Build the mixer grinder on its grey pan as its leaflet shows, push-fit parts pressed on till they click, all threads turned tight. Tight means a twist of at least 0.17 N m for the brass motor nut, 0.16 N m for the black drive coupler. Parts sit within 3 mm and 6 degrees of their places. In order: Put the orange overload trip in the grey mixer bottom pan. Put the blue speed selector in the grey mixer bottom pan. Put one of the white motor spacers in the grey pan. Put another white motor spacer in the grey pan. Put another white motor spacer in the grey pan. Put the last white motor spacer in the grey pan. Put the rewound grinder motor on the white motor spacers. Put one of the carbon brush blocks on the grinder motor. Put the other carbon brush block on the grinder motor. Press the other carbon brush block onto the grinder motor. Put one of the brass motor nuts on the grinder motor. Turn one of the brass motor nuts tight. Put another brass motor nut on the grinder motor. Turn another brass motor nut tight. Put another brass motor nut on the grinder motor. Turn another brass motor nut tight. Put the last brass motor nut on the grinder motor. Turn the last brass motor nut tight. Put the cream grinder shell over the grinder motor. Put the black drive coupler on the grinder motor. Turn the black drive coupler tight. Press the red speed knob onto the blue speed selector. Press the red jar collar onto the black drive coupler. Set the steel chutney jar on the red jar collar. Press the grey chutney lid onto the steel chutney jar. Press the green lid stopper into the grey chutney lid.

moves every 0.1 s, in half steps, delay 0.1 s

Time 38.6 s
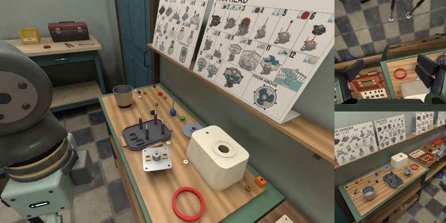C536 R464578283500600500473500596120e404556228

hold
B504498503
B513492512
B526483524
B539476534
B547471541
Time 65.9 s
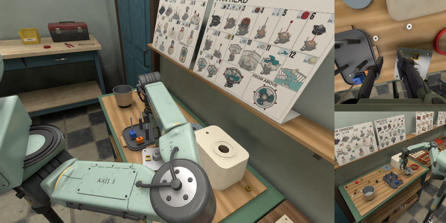C536 R497622375512599501525498403036e509568286

R594544467501528496500
R570558470501526496500e497534470
R552562474503524497500e498538474
R535554482503518497500
R516530490
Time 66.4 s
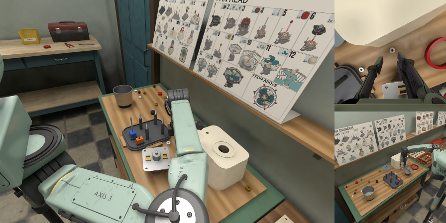C536 R519633367513599500502500400036e507576277

R503512499
hold
R499502502500500500500
hold
R500500500
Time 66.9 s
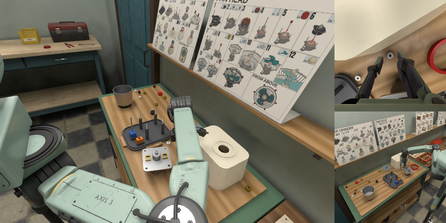C536 R522637366514599500498500400036e507578276

R502508501
R504524501
R506534502
R506534500
R504524499
hold
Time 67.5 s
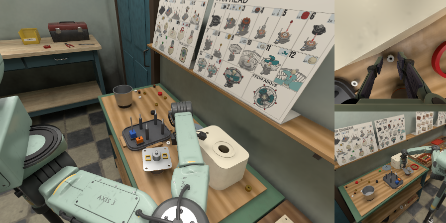C536 R523643366514599500498500400036e508580276

R500502500
hold
hold
R500500500499500502473
hold
R500500500500500500500
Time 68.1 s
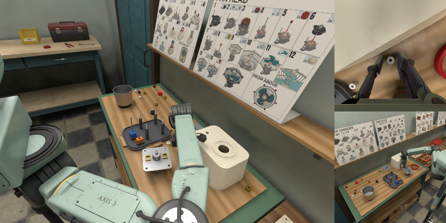C536 R523645366513599500498500400033e508581276

hold
hold
hold
hold
hold
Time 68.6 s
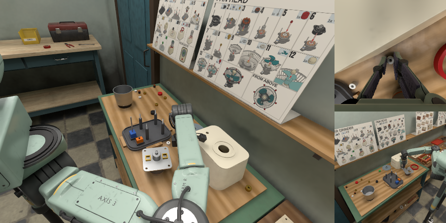C536 R523645366514599500498500400017e508581276

R498492499
R496478501
R487462515
R474452538
R462444561
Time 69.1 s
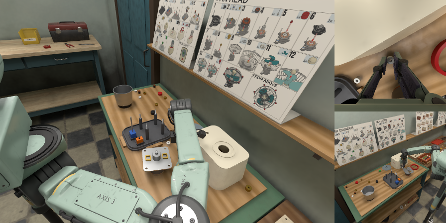C536 R521639368514599500498500400016e508579277

R452438579
R447436590
R446436594
R446440592e509468599
R446442592
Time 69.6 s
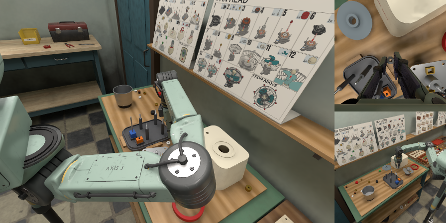C536 R506621391514599499498500400016e512567303

R450450585
R456460574
R469476553503500499500
R487496523
R499506504
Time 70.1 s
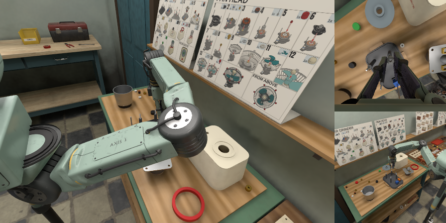C536 R496613407514599500498500400016e510561320

R503506499
R500504500
R500502500
hold
hold
R500508500
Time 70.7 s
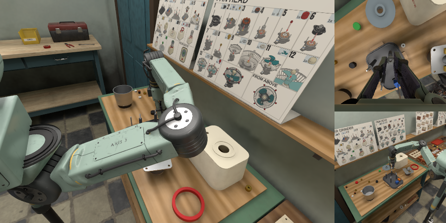C536 R497614407514599500498501400016e510562320

R499514502
R501516503
R502512501
R500514500
R500518500
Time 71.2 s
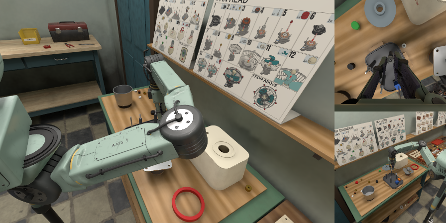C536 R497617408514599500498500400016e511563320

R500522500
R500524500
R500524500
R500524500
R500516500
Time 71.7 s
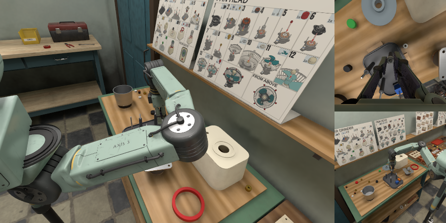C536 R497623408514599500498500400016e512565320

hold
hold
R500502500500500500514
hold
hold
hold
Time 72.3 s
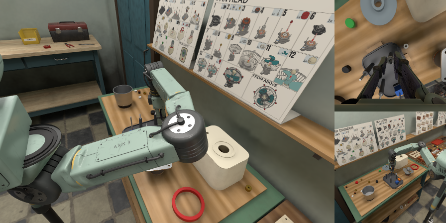C536 R497624408515599500498500400020e512566321

hold
hold
R500494500
R500482500
R495468503497486501500
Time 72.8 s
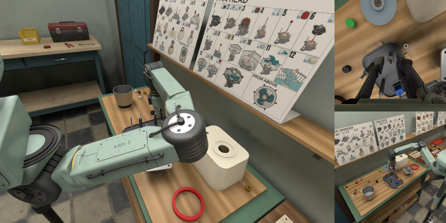C536 R497623408514599500498501400031e512565320

R484460510494462500500
R474460523492436500500e496500532
R467470540490420499500
R464482556490410499500
R460492567490404499500
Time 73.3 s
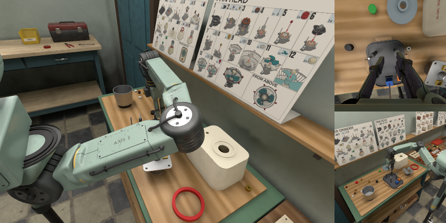C536 R491615414514599501544494411031e511565326

R460500575490402499500
R462506576490404497500
R462510580491402495500
R461516584491402495500
R461520584491402495500
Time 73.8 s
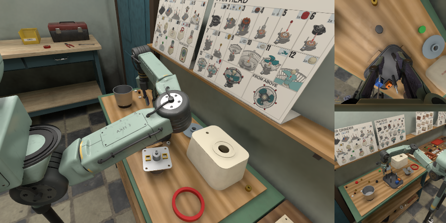C536 R480616436514599504598486487031e504568350

R462524587491400495500
R465526585492402493500
R465528585492404493500
R464528587492402491500
R464528587494402492500
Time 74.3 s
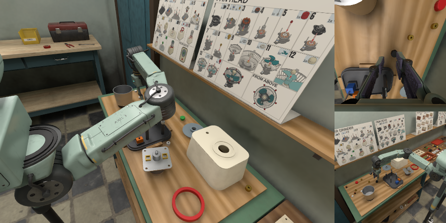C536 R470622456514599507576485563031e496573366

R464530587494400492500
R466530584493404489500
R468528582493404487500
R469528580493402487500
R472528577493404487500
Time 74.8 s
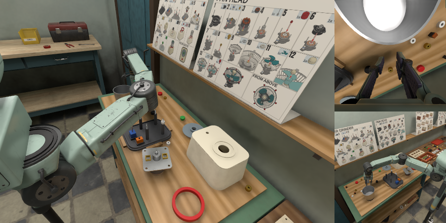C536 R460630480514598512488490599031e477579386

R471526573493408487500
R473524565493416487500
R478522556493424487500
R487518540497446491500
R497514518499476496500
